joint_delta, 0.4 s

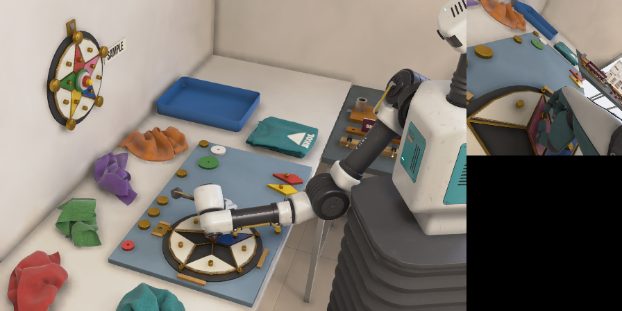R joints 26 -4 58 -38 -103 116, 450 -309 830, -1 -4 -100, -45 -89 4, 8, tips 18 30 107, 18 61 108, 6 45 63, -10 43 56, -22 42 51. Torso joints 439. Base. Camera 621 958 1938, -14 -82 -55, -99 13 5

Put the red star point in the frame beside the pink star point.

R480522592504452443508t499495500i499508499m500499510r500498508l500497504 B500500500
